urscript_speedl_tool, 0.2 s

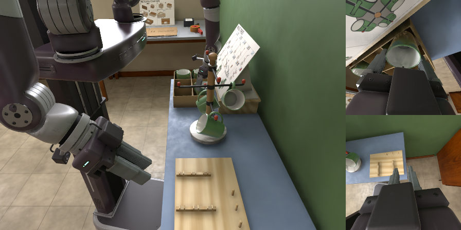R -73 333 284, 70 71 2, 4 -1 -100, 26. L 147 574 1071, -14 98 15, -73 0 -68, 86. Base. Camera 686, -2 58 81, 100 4 0

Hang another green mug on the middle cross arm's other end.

speedl(in_tool([0.000, 0.000, 0.000, 0.00, 0.00, 0.00]), a=5) # right
rq_move(184) # right
speedl(in_tool([-0.039, 0.000, -0.174, -0.03, -0.01, -0.04]), a=5) # left
rq_move(92) # left
set_base([0.000, 0.000, 0.00])
